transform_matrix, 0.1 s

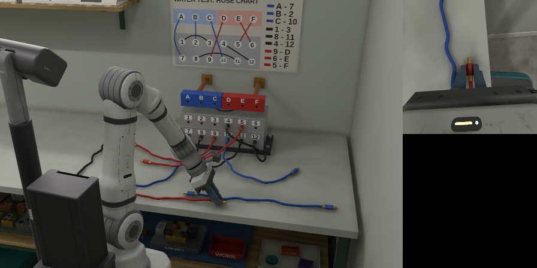R 371 -202 874, 6 -53 -85, -99 -12 1, 15. Base. Camera -847 -581 1739, 85 30 -44, 33 -94 -1
matrix: 0.108 -0.992 0.060 0.371 -0.842 -0.123 -0.525 -0.202 0.529 0.006 -0.849 0.874; gripper: 0.015
base: 0.000 0.000 0.000

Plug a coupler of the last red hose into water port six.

matrix: 0.200 -0.973 0.118 0.389 -0.824 -0.232 -0.517 -0.217 0.530 0.006 -0.848 0.906; gripper: 0.000
